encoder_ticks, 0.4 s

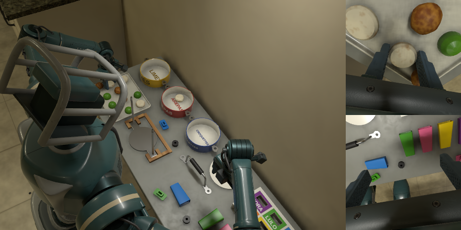R joints 98 58 -87 116 -83 97 -120, 401 -239 247, 1 0 -100, -3 -100 0, 110. L joints 93 88 -124 95 -93 58 -55, 338 522 19, 1 0 -100, -89 -45 -1, 43. Torso joints 398. Base. Camera -15 -524 1214, 34 50 -80, 85 -52 4
3159,2711,1057,3372,1108,3148,683,110,3108,3044,633,3129,987,2714,1425,43,398,0,0,2048

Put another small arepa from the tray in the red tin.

3158,2711,1057,3372,1108,3148,683,110,3113,3050,638,3135,985,2724,1425,40,398,0,0,2048
